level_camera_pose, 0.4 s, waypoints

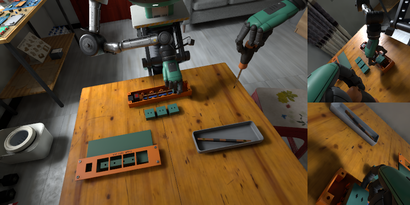R 49 530 515, 0 100 2, 18 2 -98, 25, tips 16 20 107, 16 74 107, 6 45 63, -10 42 56, -22 42 50. L 275 309 458, -3 100 -4, 100 3 1, 24, tips 14 -27 124, 23 -65 125, 6 -67 126, -10 -43 56, -21 -38 54. Base. Camera 1237, -8 77 64, 99 10 0
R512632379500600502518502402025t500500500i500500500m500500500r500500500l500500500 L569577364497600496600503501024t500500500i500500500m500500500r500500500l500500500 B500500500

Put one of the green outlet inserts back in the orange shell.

R512633379503600502518502402026t499499500i500501500 L569577364497600496600503501009t503473491i498512496m499515494l501500500
